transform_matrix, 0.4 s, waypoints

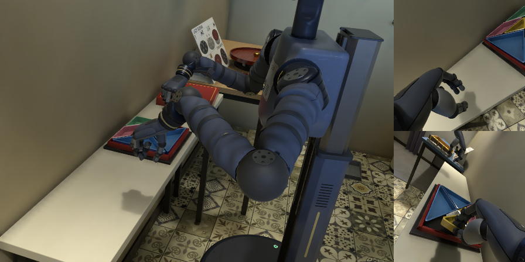R 434 -189 87, 11 23 -97, 39 88 26, 0, tips 15 39 124, 23 54 125, 6 53 125, -10 43 56, -22 41 51. L 446 225 128, 0 0 -100, -97 25 0, 23, tips 15 -28 125, 24 -66 125, 6 -66 125, -9 -40 66, -21 -39 60. Base. Camera 297 1106 679, 2 -89 -46, -99 -7 9
right matrix: -0.915 0.390 0.106 0.434 0.404 0.885 0.233 -0.189 -0.003 0.255 -0.967 0.087; gripper: 0.000; thumb: 0.015 0.039 0.124; index: 0.023 0.054 0.125; middle: 0.006 0.053 0.125; ring: -0.010 0.043 0.056; little: -0.022 0.041 0.051
left matrix: -0.252 -0.968 0.000 0.446 -0.968 0.252 0.001 0.225 -0.001 0.000 -1.000 0.128; gripper: 0.023; thumb: 0.015 -0.028 0.125; index: 0.024 -0.066 0.125; middle: 0.006 -0.066 0.125; ring: -0.009 -0.040 0.066; little: -0.021 -0.039 0.060
base: 0.000 0.000 0.000

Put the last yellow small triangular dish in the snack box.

right matrix: -0.979 0.198 0.054 0.423 0.205 0.946 0.251 -0.175 -0.001 0.257 -0.966 0.087; thumb: 0.016 0.049 0.121; index: 0.023 0.048 0.123; middle: 0.006 0.048 0.123; ring: -0.010 0.044 0.056; little: -0.021 0.041 0.051
left matrix: -0.252 -0.968 0.000 0.446 -0.968 0.252 0.000 0.225 0.000 0.000 -1.000 0.128; ring: -0.010 -0.040 0.066; little: -0.021 -0.039 0.059
